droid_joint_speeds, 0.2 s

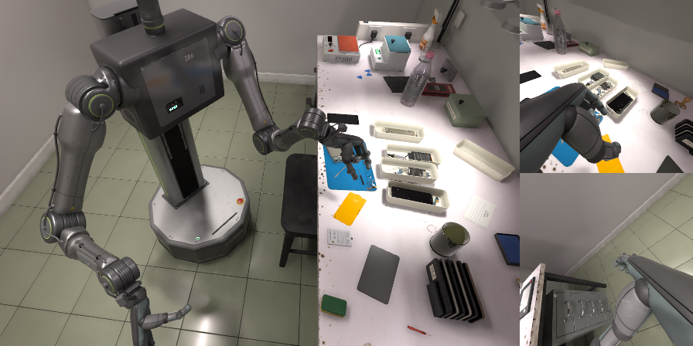R joints 2 40 106 21 -55 132, 650 -505 761, 82 44 -35, 21 -81 -54, 114, tips 18 -44 125, 25 155 125, 5 154 126, -15 155 122, -37 148 100. L joints 35 -4 110 -36 -102 93, 734 241 908, 70 -17 -70, -10 -99 13, 40, tips 18 -16 148, 18 -96 149, 7 -52 88, -12 -48 79, -25 -47 71. Torso joints 638. Camera 912 -456 1658, -44 47 -77, 74 67 -1

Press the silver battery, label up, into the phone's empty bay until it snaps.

[0.21, -0.05, -0.32, 0.69, -0.22, -0.13, 0.00, 0.000, 0.000, 0.000, 0.000, 0.000, 0.000, 0.000, 0.000, 0.000, 0.000, 0.000, 0.000, 0.000, 0.000, 0.000, 0.37, -0.34, -0.90, -0.50, -0.23, 0.39, 0.65, 0.000, 0.000, 0.000, 0.000, 0.000, 0.000, 0.000, 0.000, 0.000, 0.000, 0.000, 0.000, 0.000, 0.000, 0.000, 0.000]
